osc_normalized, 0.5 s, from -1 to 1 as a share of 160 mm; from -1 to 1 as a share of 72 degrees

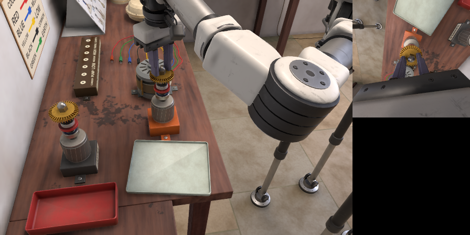R 625 -158 203, 0 0 -100, 94 35 0, 28. Camera 785 413 609, -24 -68 -70, -95 32 1

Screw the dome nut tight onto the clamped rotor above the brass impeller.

[0.000, 0.000, 0.000, 0.000, 0.000, 0.328, 0.49]
